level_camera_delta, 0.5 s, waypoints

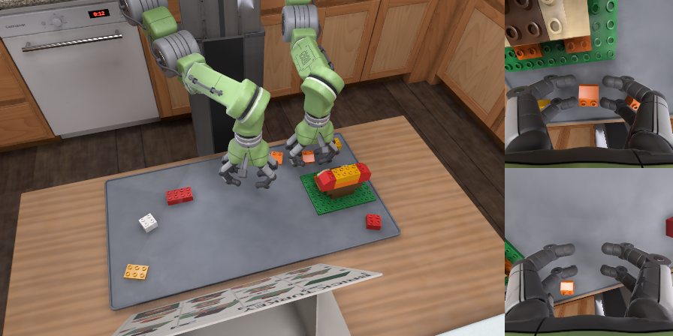R -7 752 594, 0 100 0, -99 0 13, 34, tips 18 -25 131, 18 25 131, -18 25 130, -18 -25 131. L 157 787 694, 0 100 0, -99 0 -14, 34, tips 18 25 131, 18 -25 131, -18 -24 131, -18 25 131. Base. Camera 806, 0 76 65, 100 0 0

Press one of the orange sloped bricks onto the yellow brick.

R500500500500500500501t500500500i500500500m500500500r500500500 L499502501500500500487t500495499i500509498m500509498r500491498 B500500500
